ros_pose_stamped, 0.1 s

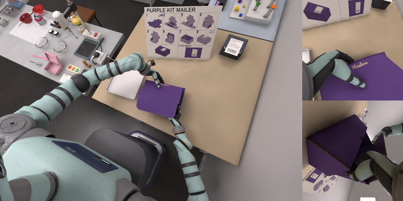R 431 -175 911, 100 1 -5, 0 99 13, 0, tips 13 29 104, 17 38 104, 3 42 102. L 513 -40 906, -45 -72 -52, -70 -7 71, 70, tips 13 1 106, 17 -80 107, 3 -83 105. Base. Camera 223 -221 1623, 24 25 -94, 43 -89 -13
right_pose: {position: {x: 0.4307, y: -0.1749, z: 0.9112}, orientation: {x: 0.044, y: 0.722, z: 0.050, w: 0.689}}
right_gripper: {position: 0.0000}
right_thumb: {thumb_x: 0.0127, thumb_y: 0.0290, thumb_z: 0.1037}
right_index: {index_x: 0.0173, index_y: 0.0384, index_z: 0.1040}
right_middle: {middle_x: 0.0032, middle_y: 0.0418, middle_z: 0.1023}
left_pose: {position: {x: 0.5126, y: -0.0400, z: 0.9062}, orientation: {x: 0.733, y: -0.472, z: 0.006, w: 0.490}}
left_gripper: {position: 0.0697}
left_thumb: {thumb_x: 0.0132, thumb_y: 0.0010, thumb_z: 0.1058}
left_index: {index_x: 0.0173, index_y: -0.0796, index_z: 0.1067}
left_middle: {middle_x: 0.0032, middle_y: -0.0831, middle_z: 0.1054}
base: {forward: 0.0000, left: 0.0000, turn_left: 0.000}

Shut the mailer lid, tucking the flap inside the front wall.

right_pose: {position: {x: 0.4309, y: -0.1745, z: 0.9109}, orientation: {x: 0.044, y: 0.722, z: 0.049, w: 0.688}}
right_gripper: {position: 0.0002}
right_thumb: {thumb_x: 0.0160, thumb_y: 0.0494, thumb_z: 0.0955}
right_index: {index_x: 0.0154, index_y: 0.0230, index_z: 0.0953}
right_middle: {middle_x: 0.0033, middle_y: 0.0410, middle_z: 0.1019}
left_pose: {position: {x: 0.5124, y: -0.0397, z: 0.9057}, orientation: {x: 0.733, y: -0.473, z: 0.007, w: 0.489}}
left_gripper: {position: 0.0805}
left_thumb: {thumb_x: 0.0126, thumb_y: 0.0083, thumb_z: 0.1040}
left_index: {index_x: 0.0173, index_y: -0.0856, index_z: 0.1052}
left_middle: {middle_x: 0.0032, middle_y: -0.0853, middle_z: 0.1050}
